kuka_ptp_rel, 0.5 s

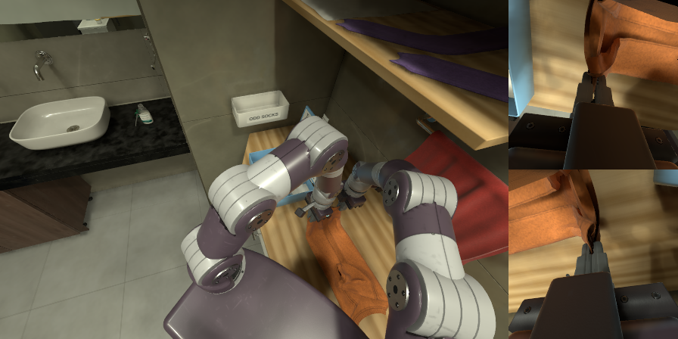R joints -20 51 20 68 0 40 -118, 520 -20 958, 0 0 -100, 66 75 0, 4. L joints -21 31 34 93 0 21 -14, 412 57 957, 1 0 -100, -58 -82 0, 8. Torso joints 826. Base. Head 35 52. Camera 5 43 1695, 50 35 -79, 57 -82 0

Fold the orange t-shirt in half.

R: PTP_REL {A1 0.34, A2 -1.90, A3 1.62, A4 0.57, A5 -0.01, A6 -0.36, A7 -1.28}
R: GRIP(1.6)
L: PTP_REL {A1 -0.82, A2 -0.55, A3 -0.48, A4 0.83, A5 -0.02, A6 0.20, A7 0.84}
L: GRIP(7.6)
SET_torso({t1 2.8})
